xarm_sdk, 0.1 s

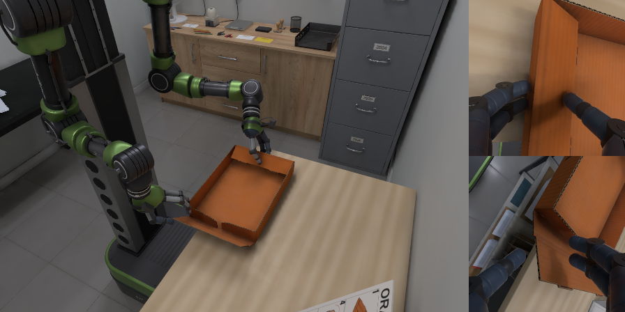R 349 -218 875, 43 40 -81, 60 54 59, 49, tips 0 -33 145, 12 33 146, -12 33 146. L 457 150 847, 41 -23 -88, 0 -97 25, 38, tips 0 28 145, 12 -27 147, -12 -28 147. Base. Camera 790 -667 1595, -37 67 -64, 89 45 -4
right.set_servo_cartesian([349.2, -218.3, 874.6, 144.2, -0.4, 132.4])
right.set_gripper_position(333)
right.move_thumb(0.0, -33.4, 145.1)
right.move_index(11.5, 33.1, 146.2)
right.move_middle(-11.5, 33.0, 146.2)
left.set_servo_cartesian([457.5, 150.0, 846.9, 164.3, -23.5, 6.5])
left.set_gripper_position(257)
left.move_thumb(0.0, 27.8, 145.3)
left.move_index(11.5, -27.2, 147.0)
left.move_middle(-11.5, -27.6, 147.0)
base.move(0.0, 0.0, 0.0)

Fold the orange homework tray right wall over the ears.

right.set_servo_cartesian([381.4, -216.4, 887.4, 140.4, -0.3, 132.2])
right.set_gripper_position(337)
right.move_thumb(0.0, -33.7, 145.1)
right.move_index(11.5, 33.5, 146.3)
right.move_middle(-11.5, 33.4, 146.2)
left.set_servo_cartesian([457.3, 150.5, 844.3, 164.7, -23.6, 6.3])
left.set_gripper_position(154)
left.move_thumb(0.0, 25.4, 145.1)
left.move_index(11.5, -26.7, 146.5)
left.move_middle(-11.5, -23.3, 146.5)
base.move(0.0, -0.1, 0.0)
